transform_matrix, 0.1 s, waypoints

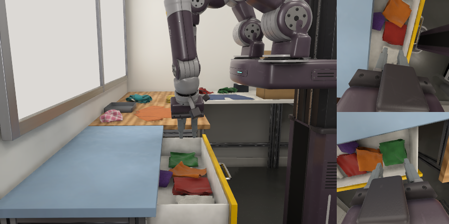R 330 -191 852, 14 -6 -99, -1 -100 6, 60. L 324 132 901, -4 -39 -92, -100 -1 5, 30. Base. Camera 376 994 1136, 1 -98 -19, -100 -1 -1
right matrix: 0.990 -0.010 0.138 0.330 -0.001 -0.998 -0.062 -0.191 0.139 0.061 -0.988 0.852; gripper: 0.060
left matrix: 0.027 -0.999 -0.041 0.324 -0.921 -0.008 -0.389 0.132 0.388 0.049 -0.920 0.901; gripper: 0.030
base: 0.000 0.000 0.000

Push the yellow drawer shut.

right matrix: 0.991 -0.011 0.132 0.335 -0.001 -0.997 -0.074 -0.206 0.133 0.073 -0.989 0.861
left matrix: 0.044 -0.995 -0.089 0.282 -0.950 -0.014 -0.311 0.106 0.308 0.098 -0.946 0.879
